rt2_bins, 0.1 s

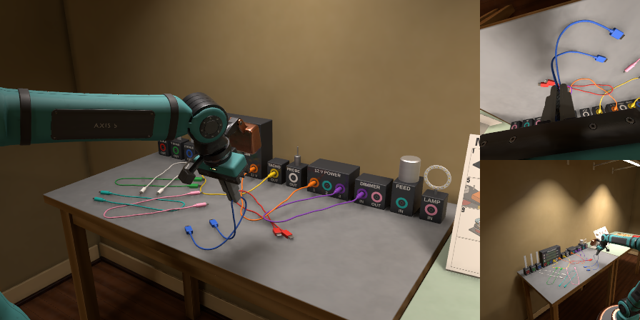R 507 13 140, 39 15 -91, -35 94 1, 3. Camera 23 -783 561, 50 80 -34, 84 -54 -3

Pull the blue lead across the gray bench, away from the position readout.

0 132 117 115 127 130 128 254
